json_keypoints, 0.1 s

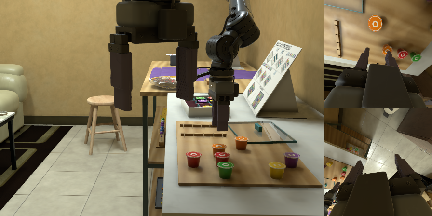R 578 -213 279, 0 0 -100, 0 -100 0, 94. L 269 230 89, 4 -2 -100, 85 -53 5, 49. Base. Camera 1000 -517 389, -78 58 -24, 60 80 1
{"right": {"points": [578.4, -213.1, 398.7, 578.4, -156.1, 278.7, 578.4, -270.1, 278.7]}, "left": {"points": [264.6, 232.2, 209.1, 298.7, 211.5, 90.8, 240.2, 247.8, 87.7]}, "base": [0.0, 0.0, 0.000]}

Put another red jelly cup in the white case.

{"right": {"points": [578.0, -213.3, 398.4, 577.9, -156.3, 278.4, 577.9, -270.3, 278.4]}, "left": {"points": [305.7, 196.9, 209.1, 337.7, 177.6, 90.0, 279.2, 214.0, 88.3]}, "base": [-0.2, -0.1, 0.000]}
